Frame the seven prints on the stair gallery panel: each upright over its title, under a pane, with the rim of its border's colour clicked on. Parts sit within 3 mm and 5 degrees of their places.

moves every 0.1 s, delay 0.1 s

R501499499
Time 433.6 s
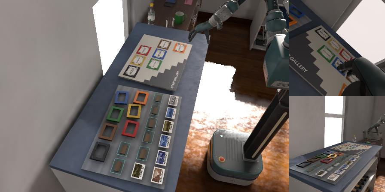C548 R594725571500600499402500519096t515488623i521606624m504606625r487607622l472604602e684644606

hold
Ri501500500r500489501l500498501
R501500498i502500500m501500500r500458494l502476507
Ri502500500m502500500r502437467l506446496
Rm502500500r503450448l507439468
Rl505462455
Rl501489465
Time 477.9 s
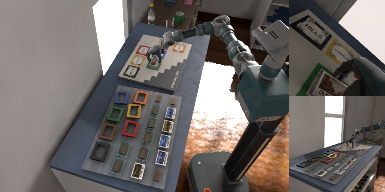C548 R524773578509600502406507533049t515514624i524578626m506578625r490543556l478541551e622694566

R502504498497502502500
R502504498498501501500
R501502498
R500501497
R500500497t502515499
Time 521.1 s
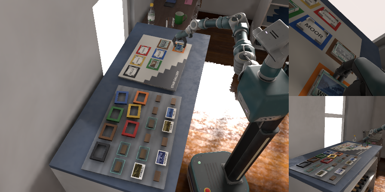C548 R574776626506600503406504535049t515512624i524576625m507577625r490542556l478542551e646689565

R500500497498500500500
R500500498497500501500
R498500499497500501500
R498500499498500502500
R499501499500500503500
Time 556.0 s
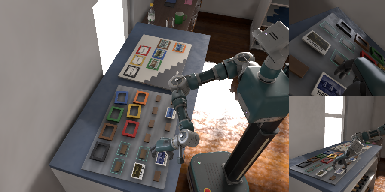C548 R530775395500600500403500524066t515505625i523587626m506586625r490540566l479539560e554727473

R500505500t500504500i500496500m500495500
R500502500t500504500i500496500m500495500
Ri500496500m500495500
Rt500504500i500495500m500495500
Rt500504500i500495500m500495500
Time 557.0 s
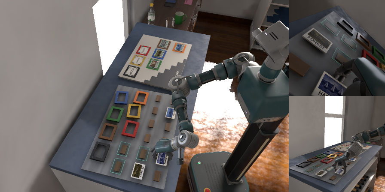C548 R530777395500600500403500524051t515511625i524577626m506577625r490540566l479539559e554728473

Rt501516498i500494499r500500497l501500497
R501499499t500515498i499492499m500491498r500500497l501500497
R501495499r500500497
R501489501r500500497l500500498
R500481507r500500497l500500498
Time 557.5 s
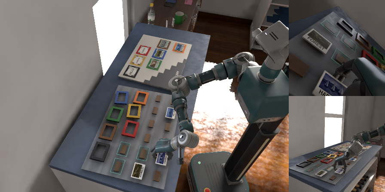C548 R530775395500600500403500524049t515512624i523577625m507576625r490540561l479539555e554727473

R498476516
R495478530t501516498r500501497l500501498e494488530
R493484543500500499500e496489543
R491491551e500493550
R491495553500501499500r499501499l500501499e504494552
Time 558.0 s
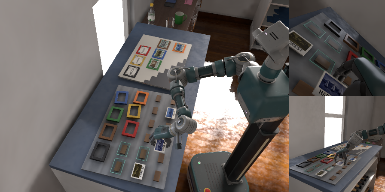C548 R526765413501600500403501524049t515512624i523576625m507576625r490541557l479540552e552722491

R492498553
R491499552501501499500
R491501552r500502499l500501499
R491500551e518492549
R491500552500501499500e521490548
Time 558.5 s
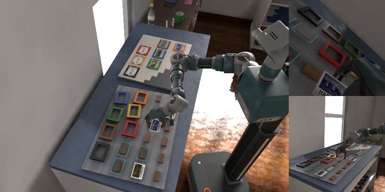C548 R521765442502600500403502525049t515512624i523576625m507576625r490543556l478542551e559719518

R491499552e524489546
R491499552501501499500e525489541
R491499552e527488539
R491500552
R491499552500501500500
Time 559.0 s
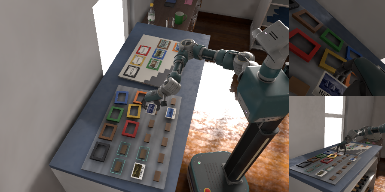C548 R516765471503600501404503526049t515512624i523576625m507576625r490543556l478542551e573713540

R492499552500501499500
R492500552
R491499552
R491499552500501500500
R491499552e524487516
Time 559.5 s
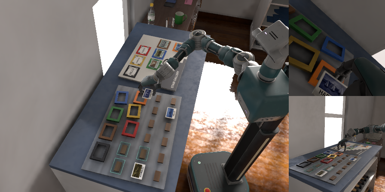C548 R511765500505600501404504528049t515512624i523576625m507576625r490543556l478542551e590708554

R491500552501501499500e522487514
R491499552
R491499552
R491499552500501500500
R491499552
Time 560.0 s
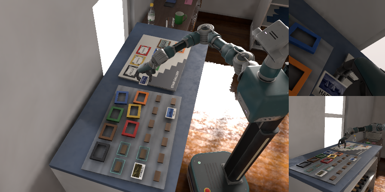C548 R505765529506600501404506529049t515512624i523576625m507576625r490543556l478542551e600703560

R492499552500501499500
R492499551
R491499551
R491499552501501500500
R492499552
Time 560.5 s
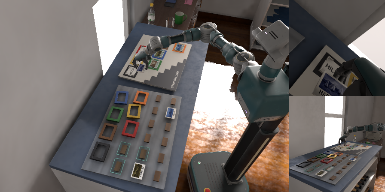C548 R500765558508600501405507530049t515512624i523576625m507576625r490543556l478542551e602702560

R492499551
R491501550e484502494
R491505547500501500500e479505490
R493509539
R497516527
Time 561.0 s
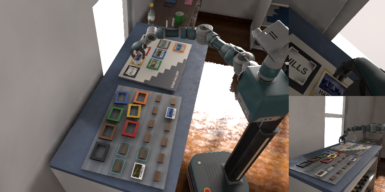C548 R495768585508600501405508531049t515512624i523576625m507576625r490543556l478542551e594704557

R500515514501500500500
R501512503
hold
R502501498
hold
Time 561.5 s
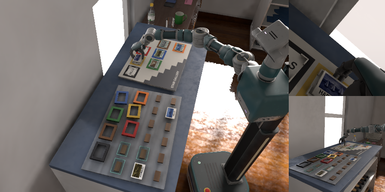C548 R495773589509600502405508531049t515512624i523576625m507576625r490543556l478542551e591707555

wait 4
R502498497
hold
hold
hold
R501502498501500499500
R500504498502500499500
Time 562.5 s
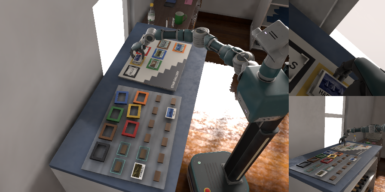C548 R495773588509600502405508531049t515512624i523576625m507576625r490543556l478542551e591707555

R500504498
R502502498
R502501497
R501499496
R500499497498500501500
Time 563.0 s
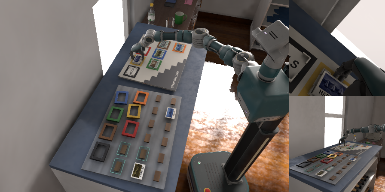C548 R495775588510599503405508532049t515512624i523576625m507576625r490543556l478542551e591708555

R500500499497500501500
R500500499497500502500
R500500499
R501501500501500504500t502516499m499491498
R502501499502500507500
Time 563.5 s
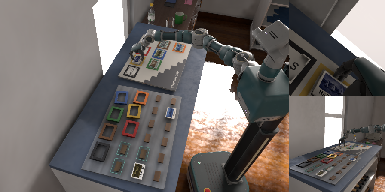C548 R494776588507600500405507531049t515512624i523576625m507576625r490543556l478542551e591708555

hold
R502500498501500502500
hold
hold
Rt501513499i500496500m500494499
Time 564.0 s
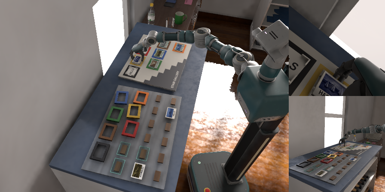C548 R494776588501600502405500531049t515511625i523576625m506575625r490543556l478542551e594708556

R502498499t500504500i500499500m500498500
R502499499t500499500i500501500m500501500
Rt500499500i500501500
R501499498t500498500i500502500m500502500
Rt500498500i500503500m500503500
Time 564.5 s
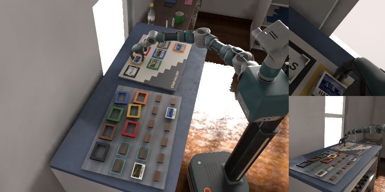C548 R494776588501600502405500531053t515509625i523577625m506577625r490543556l478542551e594708556

Rt500495500i500508500m500508500r500499501l500499501
Rt500491500i500515500m500515500r500499502
R502498499i500518499m500517499r500498506l501498505
Rt500497499m500514499r500499504l501499503
Ri500502500m500506500r500497504l501499506
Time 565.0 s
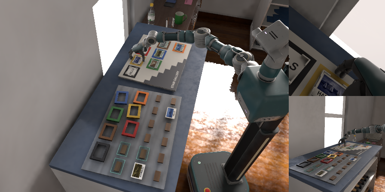C548 R494776588501600502405500531080t515500625i523596625m506595625r490541561l478540555e594708556

Rt500501500i500497501m500498501r500498503
R501496498i500496501m500495501r500499503l500499504
R501491498
R501484494r500501501
R501477486r500501501
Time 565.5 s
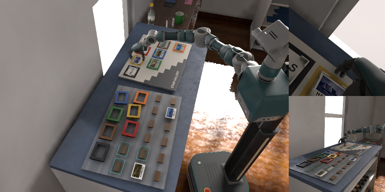C548 R494773587501600502405500531076t515501625i523593625m506593626r490539564l478539559e595707557

R500477473r500501501
R499482458r500501501
R498489448500499500500r500500501
R497494444
R497497443e496498498
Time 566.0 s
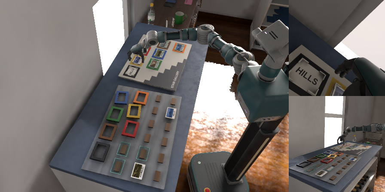C548 R492765565500600502405500531076t515501625i523593626m506592626r490540566l478539560e598704559

R497499443
R498499444500499500500
R498500443
R497500443
R497499443499499501500
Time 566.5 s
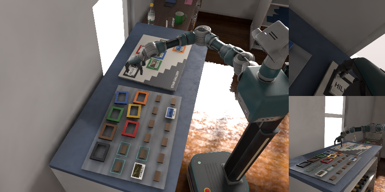C548 R490765535500600502404499530076t515501625i523593626m506592626r490540566l478539560e592706555

R497499443
R498499443500499500500
R497499443e475506481
R497499443500499500500e474505479
R497499444500499501500e475508477
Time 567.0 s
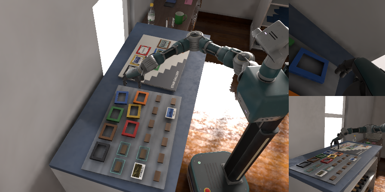C548 R488765504499600501404499528076t515501625i523593626m506592626r490540566l478539560e579709546

R498500444e474508474
R498500443500499500500
R497499443
R497499443500499500500
R497499444500499501500e476506464
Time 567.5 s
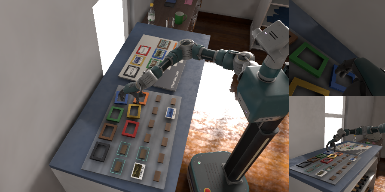C548 R485765474499600501404499526076t515501625i523593626m506592626r490540566l478539560e565714530

R498499444500499501500e477503462
R498499444e479503460
R497500443500499500500e480502456
R497500443
R497499443500499501500
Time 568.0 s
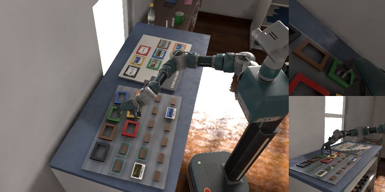C548 R483765443498600501403498525076t515501625i523593626m506592626r490540566l478539560e553715507

R498499444
R498500444500499501500
R498501445e494498447
R498505451e498498452
R499510461499499501500
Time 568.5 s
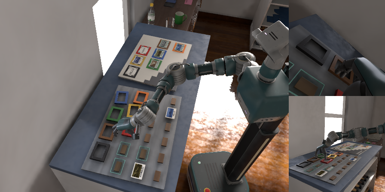C548 R481766414498600501403497524076t515501625i523593626m506592626r490540566l478539560e549715480

R500513475
R500513489
R501509498
R501504500
hold
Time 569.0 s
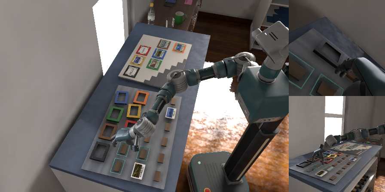C548 R480771408497600500403497523076t515501625i523593626m506592626r490540566l478539560e550718473

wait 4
R501500501
hold
hold
hold
R501504500t500504500i501496500m500496500
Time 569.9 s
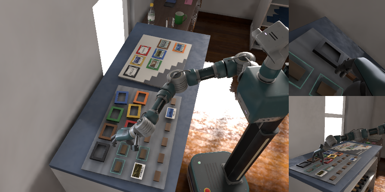C548 R480771408497600500403497523076t515501625i523593626m506592626r490540566l478539560e550718474

R501508500
R501510499t500504500i500496500m500495500
R501510499t500504500i500495500m500495500
R501508499t500504500m500495500
R501505499t500504500i500495500m500495500
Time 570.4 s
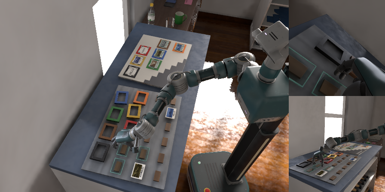C548 R480776408497600500403497523063t515507625i524585625m506585626r490540566l478539560e551720473

Rt500504500i500495500m500495500
R501500500501500500500t500504500i500495500m500495500
Rt500504500i500495500m500494500
Rt500504500i500495500m500494500
Rt500499500i500495500m500499500
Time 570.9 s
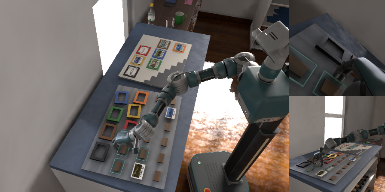C548 R480777408497600501403497523052t515511625i524578626m506578626r490540566l478539560e551721472

Rt500501500i500499500m500499499
Rt500507500i500498500m500497499r500500499l501500499
Rt501514499i499496499m500494498r500500497l501500497
Rt501516498i499494499m500492498
Rr500500497l501500497
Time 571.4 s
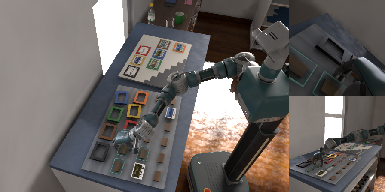C548 R480777408497600501403497523049t516513625i524577625m506577625r490540564l479539557e551721472

Rt500515498i500492499m500491498r500500497l501501497
R502495499r500500497
R502489501r500500497l500500498
R502480507r500500497l500500498
R502475517e495487520
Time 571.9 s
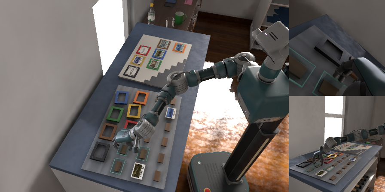C548 R480773409497600501403497523049t515513624i524577625m506577625r491540559l479539553e551719474

R503476533
R504483547500501499500i499493499r499501499l500501499
R505491554
R505496556500501499500e507498551
R505498556500501499500t501515498r500501499l500501499e510497549
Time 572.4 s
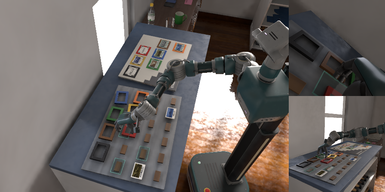C548 R482765434498600501403498524049t515513624i524577625m506577625r490540558l479541552e551716499

R505499555e513499546
R506500555501501498500e516499544
R506500555r500502499e517496542
R505499555e520494542
R505499556500501499500
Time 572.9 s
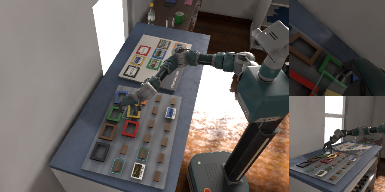C548 R485765464500600502403499525049t515512624i524577625m506577625r490543556l478541551e561714524

R505499556
R505499555501501499500
R505499555501501499500
R505499555e525491529
R506499555500501499500
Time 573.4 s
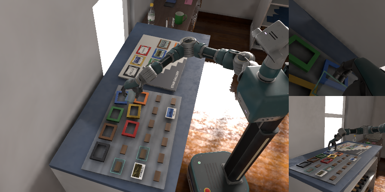C548 R487765495501600502404501527049t515513624i524577625m506577625r490543556l478541551e574711542

R506499555
R505500555
R505499556
R505499555501501499500
R506499555
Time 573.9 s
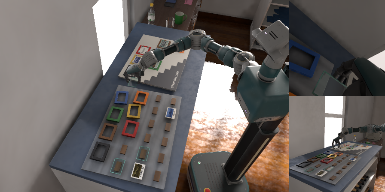C548 R490765526503600502404502528049t515513624i524577625m506577625r490543556l478541551e588707553

R506499555500501499500e518490512
R506499556
R505498555500501500500
R505499555
R505499555501501500500
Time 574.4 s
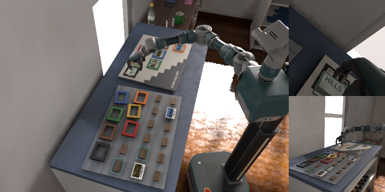C548 R492765556504600502405503530049t515513624i524577625m506577625r490543556l478541551e596704558

R506500555501501499500
R506501554
R505504551
R504511541500501500500
R504516528
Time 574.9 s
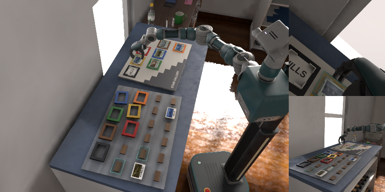C548 R495768585506600502405505531049t515513624i524577625m506577625r490543556l478541551e595705557

R503515514
R502511504501500500500
R501506499
hold
hold
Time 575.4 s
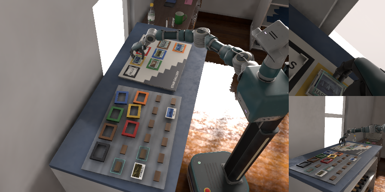C548 R495773589506600503405505531049t515513624i524577625m506577625r490543556l478541551e593708556

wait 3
R502498497
hold
R502498498
hold
hold
R501498499500501497500
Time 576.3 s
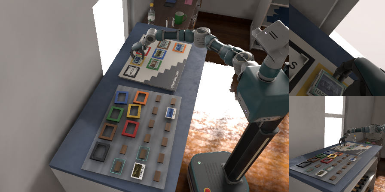C548 R495773588506600503405505531049t515513624i524577625m506577625r490543556l478541551e593708556

R501498498499501495500
R500498497499501495500
R501498497500501495500
R501498498500500497500
hold
